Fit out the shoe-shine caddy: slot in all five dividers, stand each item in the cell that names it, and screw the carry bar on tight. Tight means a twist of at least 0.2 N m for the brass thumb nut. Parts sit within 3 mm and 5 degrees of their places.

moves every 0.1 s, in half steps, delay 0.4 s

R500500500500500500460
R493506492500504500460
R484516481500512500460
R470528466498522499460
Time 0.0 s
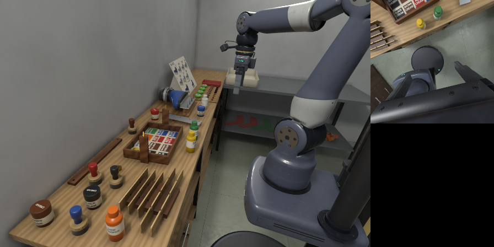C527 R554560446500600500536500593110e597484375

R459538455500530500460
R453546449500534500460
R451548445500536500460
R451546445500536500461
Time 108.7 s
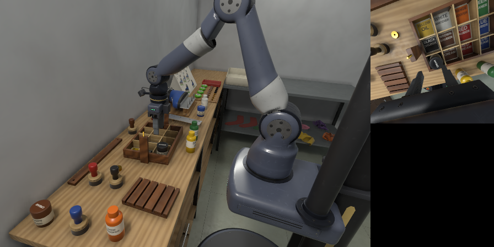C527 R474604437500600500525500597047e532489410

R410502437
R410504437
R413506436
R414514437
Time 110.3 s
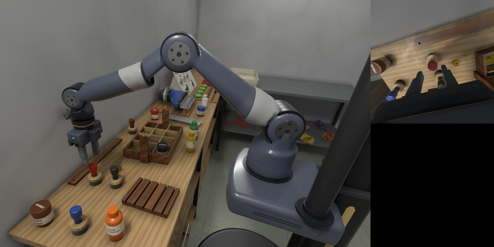C527 R420616399500600500525500597047e497520395

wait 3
R500514503
R500532503502498501500
R500544503
R500542500
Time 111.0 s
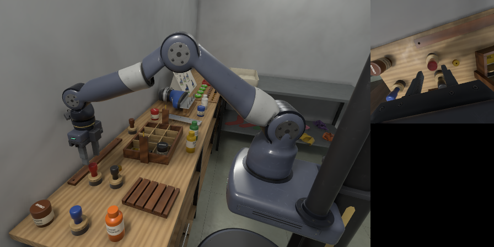C527 R421616399500600500526500597047e497521395

R502532501
R502520501
R503510502
R502506501
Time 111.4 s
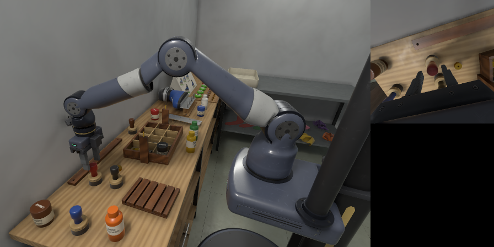C527 R420623400500600501525499597047e495523395

hold
hold
R503496500499500502460
R503498500499500502460
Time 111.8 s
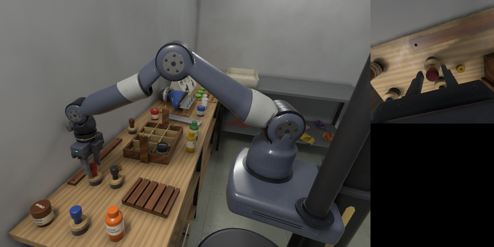C527 R420627400500600501525499597047e494526395

R503498502500500500460
R503498502500500500463
R502498501
hold
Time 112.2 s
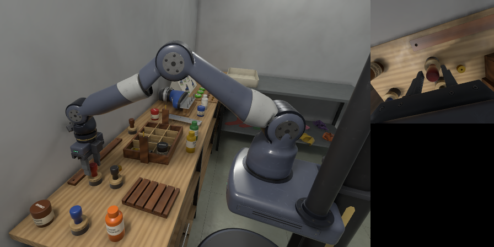C527 R420628400499600500525500597041e494526395

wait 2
R503474502
R507450508
R522434531
R539436558
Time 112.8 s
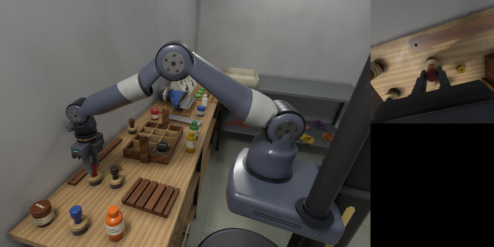C527 R420628400500600500525500597028e494526395

R552448578
R559470585
R560484591
R560490594
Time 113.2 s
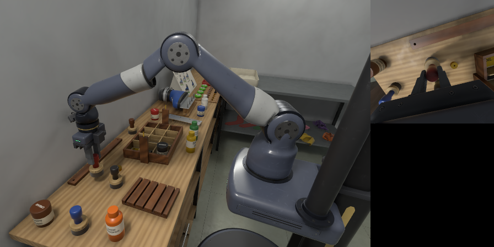C527 R423618404499600500525500597028e497521396

R562492592
R563494590
R563494590
R562494592
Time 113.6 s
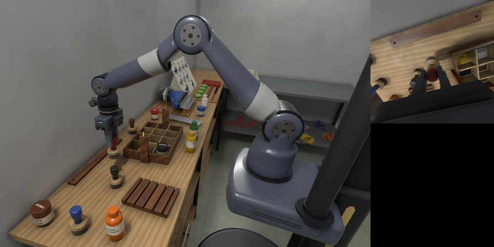C527 R435612423499600500525500597028e506510405

R560492591
R562494592
R560496591
R560496591
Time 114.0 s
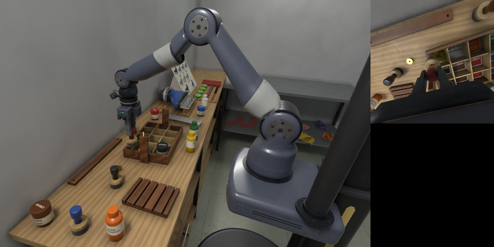C527 R448611443499600500525500597028e513505415

R556498583
R550500574
R534504552
R521504533
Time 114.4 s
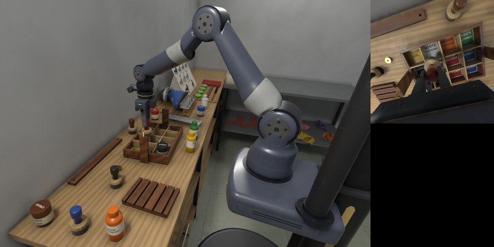C527 R461610463499600500525500597028e520503424

R511504513
R506504505
hold
hold
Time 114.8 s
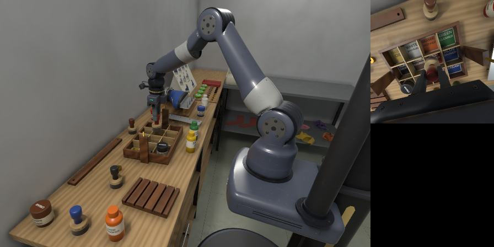C527 R470611477499600500525500597028e524504432

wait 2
R501500498498500499500
hold
R500500497500500500500
R501498498
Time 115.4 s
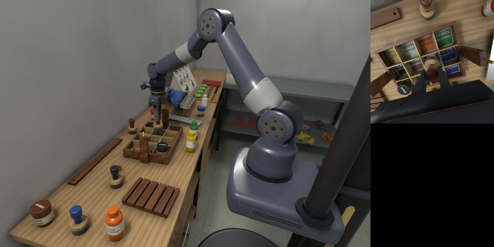C527 R471611478499600501525500597028e524505433

hold
hold
hold
R501498498
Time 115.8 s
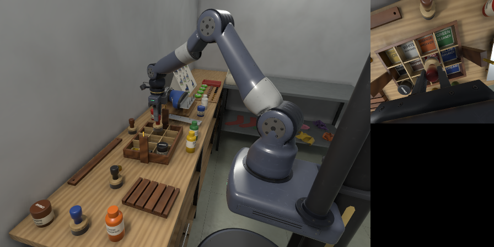C527 R470612478500600500525500597028e524505433

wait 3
R506518499
R508538499
R506550499
R503546500
R503538500
R501524498
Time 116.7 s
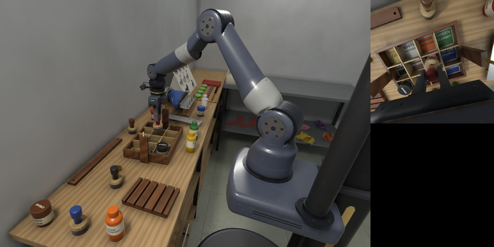C527 R471613478500600500525500597028e524505433

R501514498
R501506498
hold
hold
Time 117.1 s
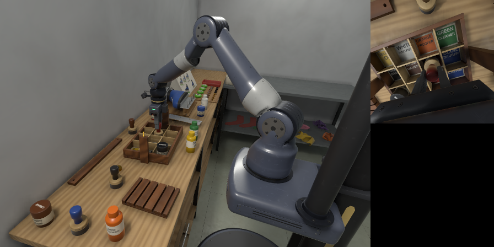C527 R471623478500600500525500597028e521510436

R503500500500500500512
hold
hold
hold
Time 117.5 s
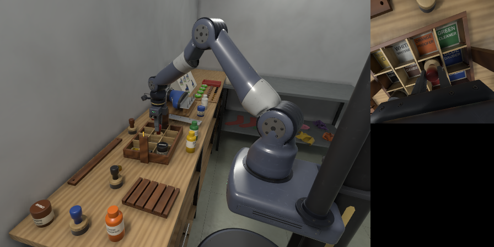C527 R471625478500600500525500597028e520511436

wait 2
R500476500
R500448500
R501420498
R502406494
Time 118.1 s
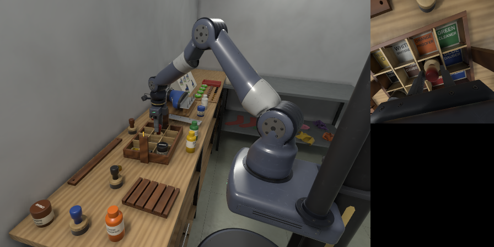C527 R471625478500600500525500597040e520511436

R499406477
R496416455500500500506
R493444425
R492472405
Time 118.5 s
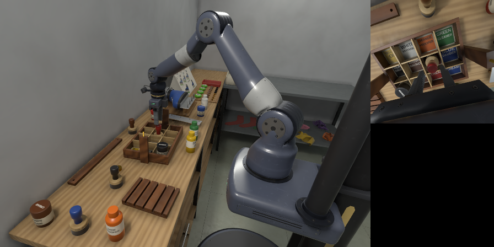C527 R471613478500600500525500597040e523506434

R490490396
R490500396
R491504394
R489506393
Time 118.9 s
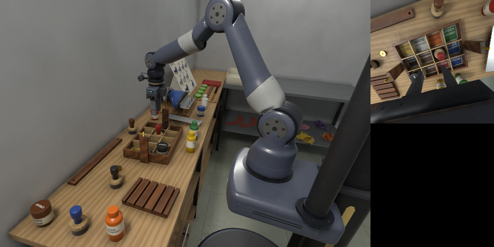C527 R470598466500600501525500597046e529497425

R490508396
R490508396
R490508396
R490508396
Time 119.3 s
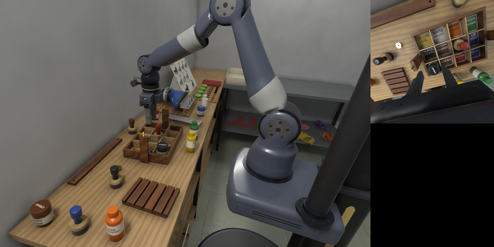C527 R467598443500600501525499597046e530491413

R490506396
R490506396
R490508396
R491508397
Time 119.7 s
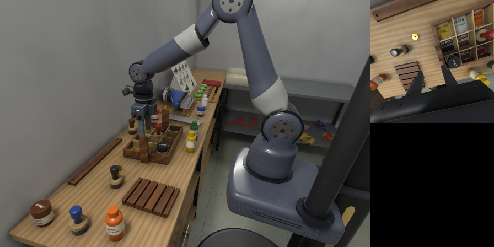C527 R464600420500600501525499597046e529490403

R490506399
R488508397
R488508397
R490508396
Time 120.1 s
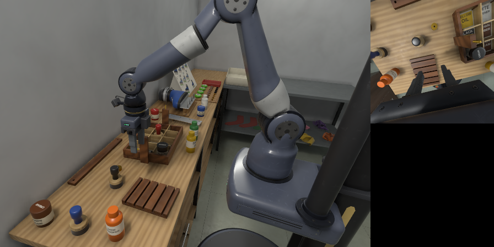C527 R462602397500600501525499597046e528490394

R490508396
R490510399
R491514407
R492516422
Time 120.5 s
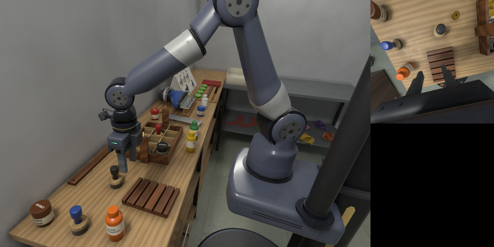C527 R459604374500600501525499597046e525492384

R495514446
R498512469
R499510487
R502506497
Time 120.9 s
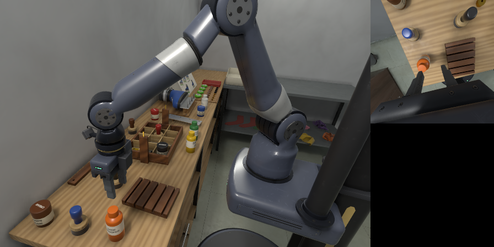C527 R457607353500600501525499597046e521496374

R502502501
R502500501
R502500501500502500500
hold
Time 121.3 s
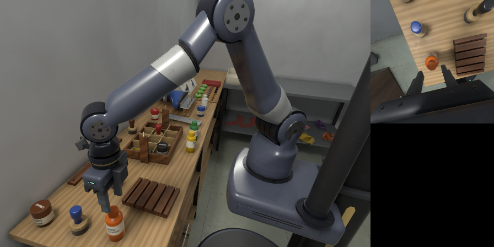C527 R456610346500600500525500597046e519499369

R502498501500500500500
hold
hold
hold
hold
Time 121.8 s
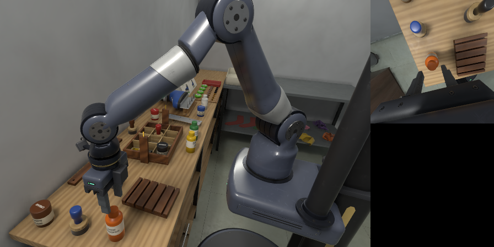C527 R456610346500600500526500597046e519499369

hold
hold
R502498504
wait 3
R502516501
R499532502
R498538503
R499536502
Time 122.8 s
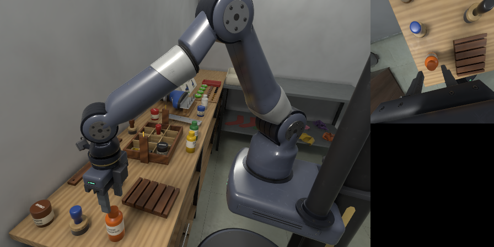C527 R456610347500600500526500597046e519499370

R502530501
R502518501
R502508501
R502504501
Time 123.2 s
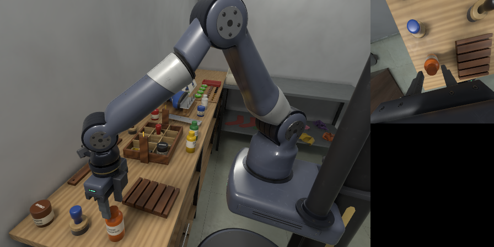C527 R455617347500600500526500597046e516502369

hold
hold
R502498501500500500460
R502498501500500500460
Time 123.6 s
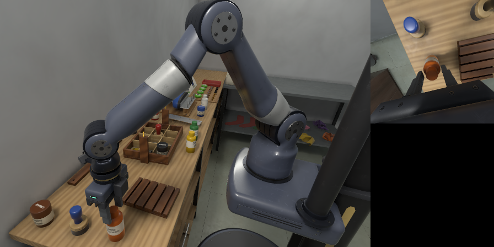C527 R455621347500600500526500597046e514504368

R502498501500500500460
hold
R502500501500500500460
R502500501500500500466
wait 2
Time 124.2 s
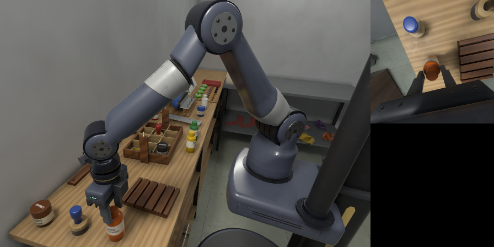C527 R455621347500600500526500597038e513504368

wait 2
R503474502
R503446502
R502414501
R500398503
R501392513
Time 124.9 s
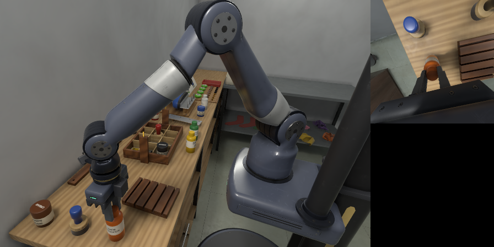C527 R455621347500600500526500597027e513504368

R500400530
R501420560
R502442588
R502462606
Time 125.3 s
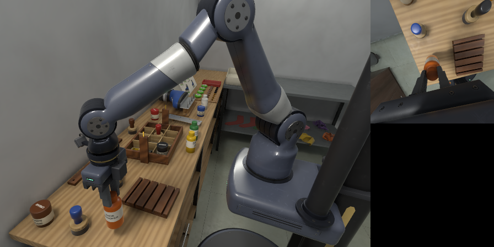C527 R455605347500600500526500597027e521497370

R503474608
R503482608
R501486610
R501486610
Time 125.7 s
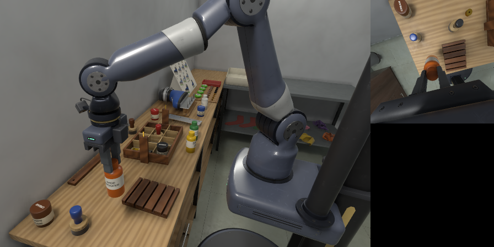C527 R455587359500600500526500597027e528490378

R503486611
R503486611
R503486611
R502486613
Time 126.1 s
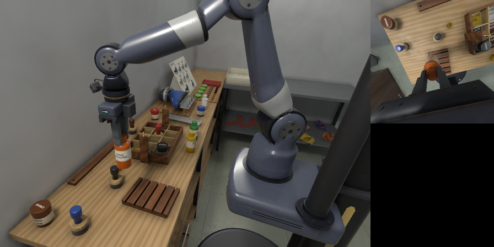C527 R455583383500600500526500597027e531487388

R501486610
R501486610500500500500
R501486610
R501486610
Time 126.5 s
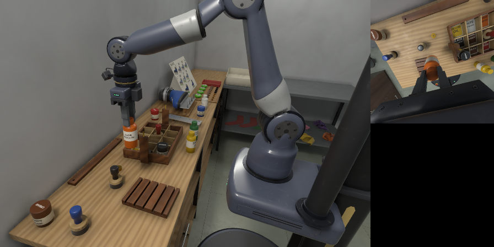C527 R455580407500600500526500597027e532487396

R503486611
R501486610
R501486610
R501490610
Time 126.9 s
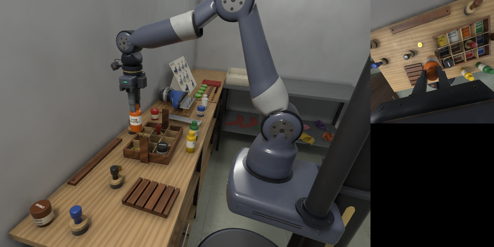C527 R455578431500600500525500597027e531489405

R503496608
R502514606
R502534596
R501566563
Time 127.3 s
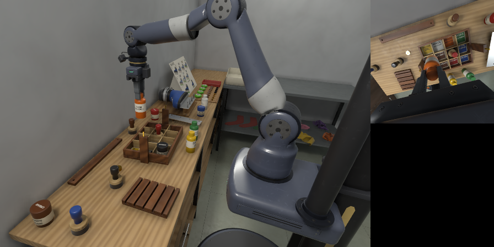C527 R456575455500600500525500597027e527494416

R503592527
R502598504
R502586497
R502562497
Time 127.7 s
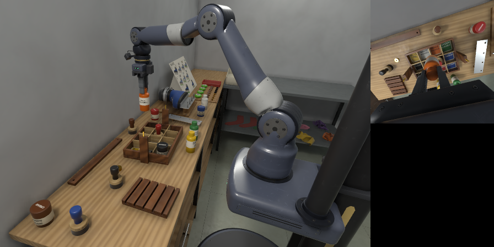C527 R456578478500600500525500597027e523503429

R501538498
R501518498
R501508498
R503502500
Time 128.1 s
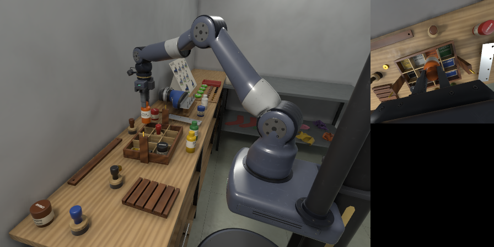C527 R456598482500600500525500597027e519510433

hold
hold
hold
hold
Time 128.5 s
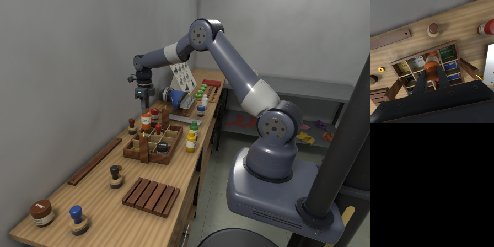C527 R456604482500600500525500597027e517512434

hold
R502496497
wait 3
R501498498
hold
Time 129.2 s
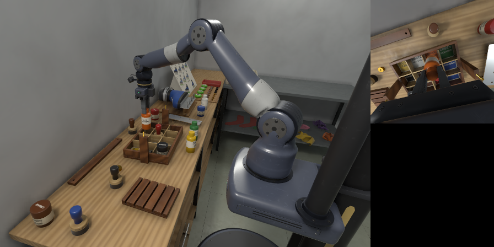C527 R456604481500600500525500597027e517512434

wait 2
R503518500
R503540500
R502550501
R503546500
R503536500
R501522498
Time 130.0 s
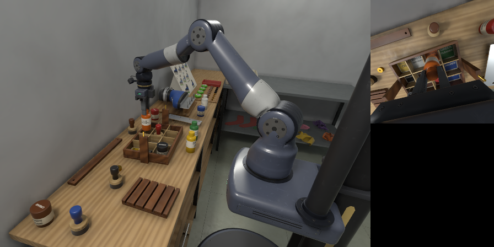C527 R456607481500600500525500597027e517512434

R501514498
R501506498
hold
hold
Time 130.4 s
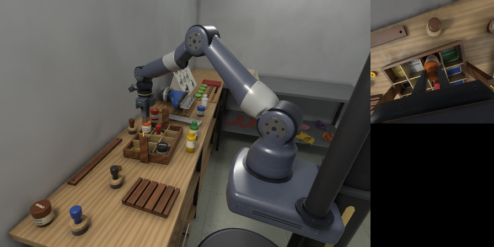C527 R456617481500600500526500597027e515516436

R502500501499500502512
hold
hold
R501498498
hold
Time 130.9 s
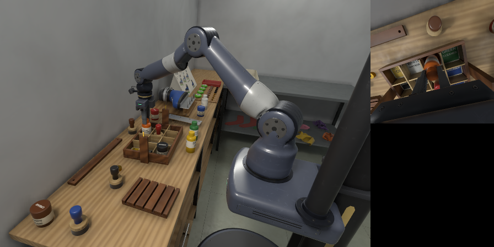C527 R456618481500600500526500597027e514517436

hold
R502474497
R500448490500500500508
R493436458
R487446426
